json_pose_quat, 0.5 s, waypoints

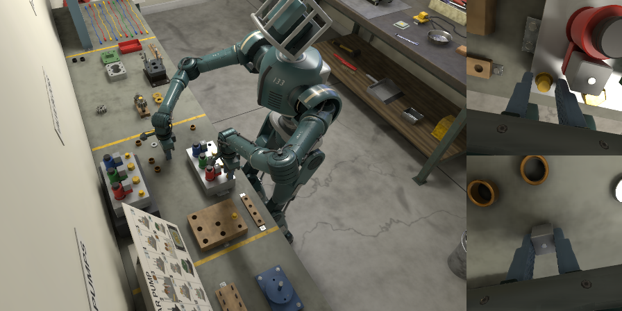R 539 -131 24, 0 -1 -100, 0 -100 1, 25. L 358 125 76, 1 1 -100, 1 -100 -1, 30. Base. Camera 726 898 1160, -30 -59 -75, -90 44 1
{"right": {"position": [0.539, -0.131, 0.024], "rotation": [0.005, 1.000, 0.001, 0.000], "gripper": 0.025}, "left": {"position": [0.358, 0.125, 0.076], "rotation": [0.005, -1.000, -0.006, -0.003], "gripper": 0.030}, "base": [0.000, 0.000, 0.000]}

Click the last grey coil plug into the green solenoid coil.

{"right": {"position": [0.539, -0.131, 0.074], "rotation": [-0.003, 1.000, 0.001, 0.001], "gripper": 0.000}, "left": {"position": [0.363, 0.134, 0.111], "rotation": [0.005, -1.000, -0.009, -0.003]}}
